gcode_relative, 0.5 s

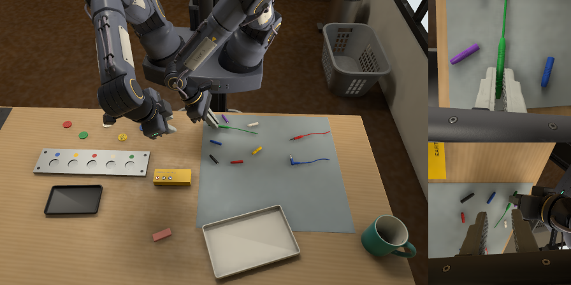R 516 -25 193, -43 25 -87, -87 -38 32, 28. L 364 78 26, 3 50 -86, 100 -5 1, 8. Camera 1022 158 825, -58 -7 -81, -12 99 0

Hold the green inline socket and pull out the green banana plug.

T1 G91 G1 X-15.6 Y9.6 Z-33.6
T2 G91 G1 X22.2 Y-19.6 Z37.0 A11.5 B-8.6 C-4.3 S0.0
